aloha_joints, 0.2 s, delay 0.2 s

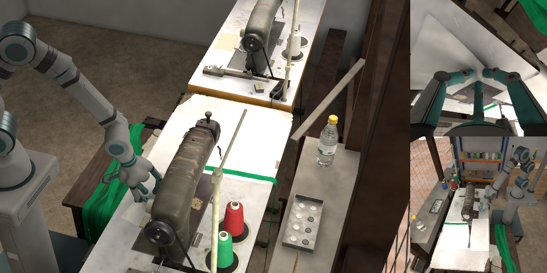R joints 61 0 32 117 8 13 -73, 188 -430 22, 17 -26 -95, 98 10 15, 23, tips 0 -21 178, 18 11 179, -19 11 179. Camera -1024 -1015 1454, 72 22 -66, 31 -95 1
[1.071, 0.005, 0.553, 2.050, 0.135, 0.221, -1.277, 0.12, 0.000, -0.021, 0.178, 0.018, 0.011, 0.179, -0.019, 0.011, 0.179]

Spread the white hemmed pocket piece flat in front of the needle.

[1.071, 0.005, 0.559, 2.053, 0.150, 0.214, -1.291, 0.05, 0.000, -0.015, 0.179, 0.011, 0.006, 0.179, -0.011, 0.006, 0.179]
